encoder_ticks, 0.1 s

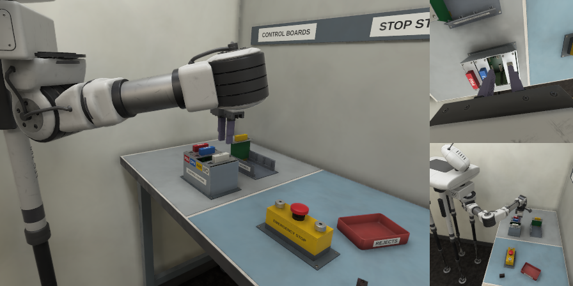R joints 34 101 -84 111 103 -91 60, 660 179 162, 0 0 -100, 32 -95 0, 29. Torso joints 664. Base. Camera 383 -584 399, 29 91 -30, 96 -29 3
2430,3203,1090,3310,3220,1010,2726,29,664,0,0,2048

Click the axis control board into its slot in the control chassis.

2338,3200,1070,3199,3208,1005,2705,29,665,0,0,2048
